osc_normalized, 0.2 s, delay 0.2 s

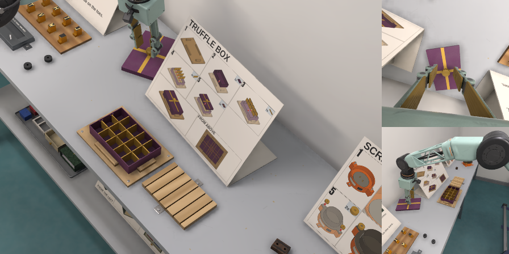R 1162 63 78, 17 3 -99, -21 98 -1, 56. Camera 188 -1094 1491, 47 44 -77, 75 -66 8

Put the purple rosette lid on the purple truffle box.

[0.023, 0.008, -0.001, 0.001, -0.005, -0.002, 0.37]
